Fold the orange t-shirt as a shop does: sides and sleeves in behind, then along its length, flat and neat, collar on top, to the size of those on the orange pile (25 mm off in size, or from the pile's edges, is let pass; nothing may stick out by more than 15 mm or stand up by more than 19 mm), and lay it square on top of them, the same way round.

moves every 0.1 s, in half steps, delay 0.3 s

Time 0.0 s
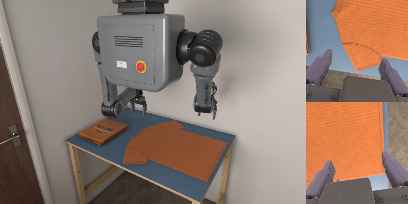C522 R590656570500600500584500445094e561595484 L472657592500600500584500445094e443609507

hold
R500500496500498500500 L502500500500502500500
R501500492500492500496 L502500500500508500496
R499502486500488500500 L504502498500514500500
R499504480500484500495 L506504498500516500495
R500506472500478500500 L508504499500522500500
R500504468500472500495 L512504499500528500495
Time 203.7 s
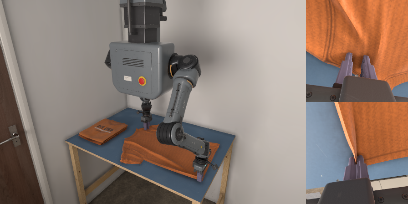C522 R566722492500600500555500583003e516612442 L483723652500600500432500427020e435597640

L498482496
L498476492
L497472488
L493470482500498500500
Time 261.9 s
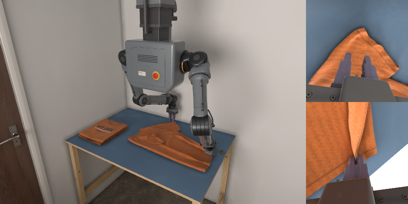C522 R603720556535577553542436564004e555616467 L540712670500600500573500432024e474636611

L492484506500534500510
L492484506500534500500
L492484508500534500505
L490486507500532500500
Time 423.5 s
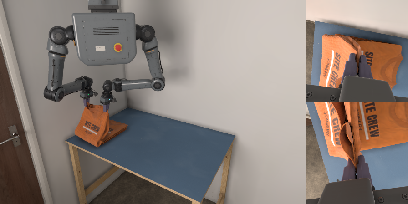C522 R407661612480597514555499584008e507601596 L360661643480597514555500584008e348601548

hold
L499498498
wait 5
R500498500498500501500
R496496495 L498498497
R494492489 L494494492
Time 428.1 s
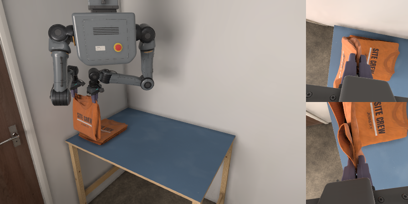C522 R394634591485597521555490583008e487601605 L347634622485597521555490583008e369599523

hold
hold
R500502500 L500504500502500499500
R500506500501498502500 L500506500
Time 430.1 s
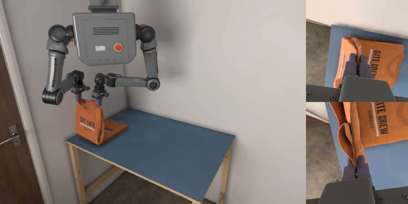C522 R399646599480597515555498584008e499601601 L352646629481597515554498584008e352599532

R516520528 L516520528
R517522530498500501500 L517522530498500501500
R517522530497500502500 L520524530497500502500
R518524531497500502500 L520524533497500502500
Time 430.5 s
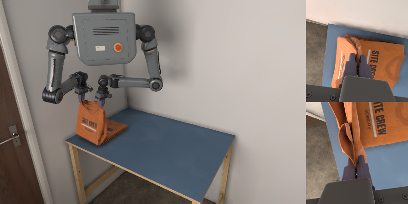C522 R403650604479597513555501584008e504601596 L356650635480597513554500584008e350600540

R521526534497500502500 L521526534497500502500
R519528536497500502500 L521528534
R520530533497500502500 L521528532498500501500
R518528531 L518528531497500502500
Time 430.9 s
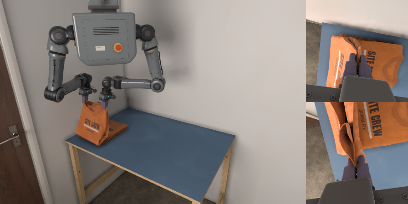C522 R407656612478597510554504584008e508601588 L360656642478597510554504584008e349601550

R518524527498500501500 L516526528
R514520525 L514520525
R510518517498500501500 L512516516
R508512514 L508512514498500501500
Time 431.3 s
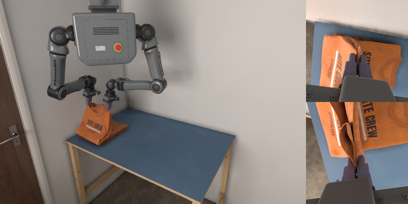C522 R411662619476597508554506584008e508601582 L364662649476597509554506584008e349601559

R505506506
hold
hold
L500500500
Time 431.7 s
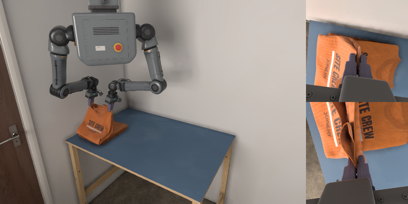C522 R413665622476597508554507584008e507601580 L366665652476597508554507584008e350601563

hold
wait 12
B502498500
B509490500
B517482500
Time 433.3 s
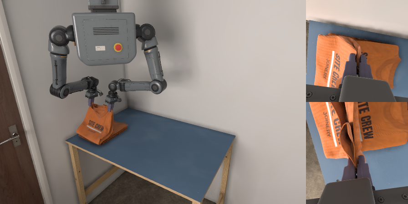C522 R413665621476597508554507584008e507601580 L366665652476597508554507584008e350601563

B519480500
B512487500
hold
hold
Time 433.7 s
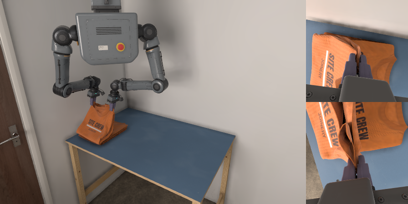C522 R418665630476597508554507584008e512601588 L371665660476597508554506584008e355601570

hold
hold
hold
hold
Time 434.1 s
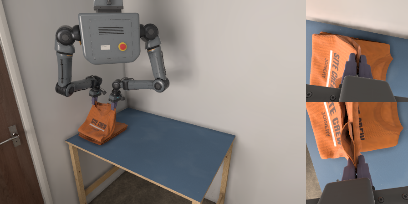C522 R418665630476597508554507584008e512601589 L371665661476597508554507584008e355601571

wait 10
R499500498 L499500498
R496500495 L496500495 B501499499
R493500490 L492500489 B503497498
R492500489500498500500 L489500486500498500500 B505495497
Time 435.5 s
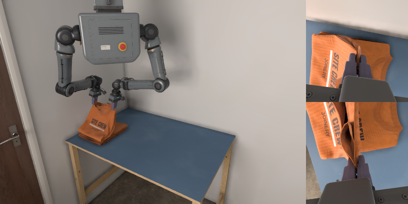C522 R418665630476597508554507584008e512601589 L371665661476597508554507584008e355601571

R488500484 L486500481 B507493496
R484498479500498500500 L485500476500498500500 B508491495
R483498478 L482500473 B509490495
R482500476500498500500 L480500470500498500500 B509490495
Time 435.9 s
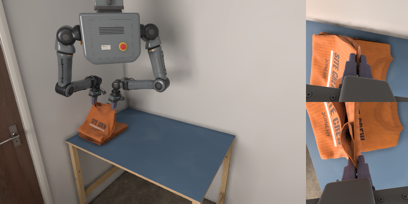C522 R418665630476597508554507584008e514601592 L371665660476597508554507584008e355601571

R478500472 L476500468500496500500 B510490494
R479498470498498501500 L475500468 B510490494
R482500474500496500500 L477500470498498501500 B510489494
R480500472500496500500 L481500469498498501500 B510489494
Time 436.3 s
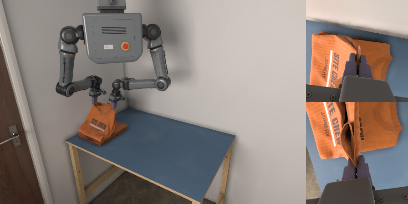C522 R418665630476597508554507584008e516602599 L371665660476597508554506584008e356600570

R482500478 L480500472500498500500 B509490494
R482500478 L480500475500498500500 B508492495
R486500480500498500500 L485500479 B507493496
R489498486 L489500483500498500500 B506494497
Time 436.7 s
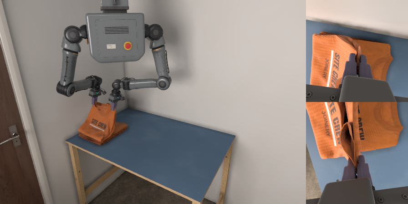C522 R418665630476597508554507584008e519602606 L371665661476597508554507584008e358600570

R494498489 L491500489 B504496498
R496500493 L494500492 B502498498
hold
hold
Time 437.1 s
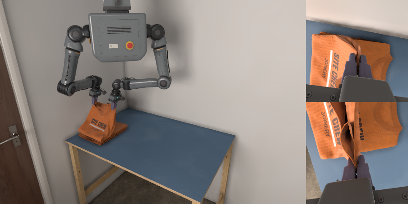C522 R418665630476597508554507584008e519602610 L371665661476597508554506584008e359599570

hold
hold
R499500498 L499500498
R498500494 L496500495 B502499499
R494500490 L493500488 B504497498
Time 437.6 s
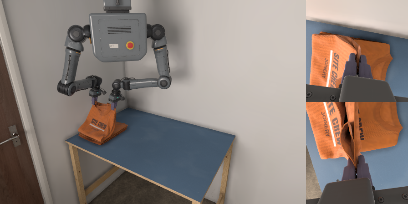C522 R418665630476597508555507583008e520602610 L371665660476597508554506584008e359599570

R491500489500498500500 L490500485500498500500 B505495496
R489500483 L488500479 B507494495
R486498478500498500500 L485498476500498500500 B508493494
R483498477500498500500 L482500473500496500500 B509492494
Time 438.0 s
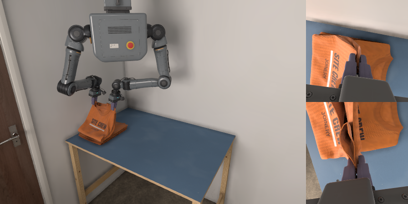C522 R418665630476597508555507583008e520602612 L371665660476597508554506584008e359598570

R485500473500496500500 L481500469 B510491493
R483500472 L478500466500498500500 B511490493
R482500471500496500500 L478500466500496500500 B512490493
R482500471 L479500465 B512491492
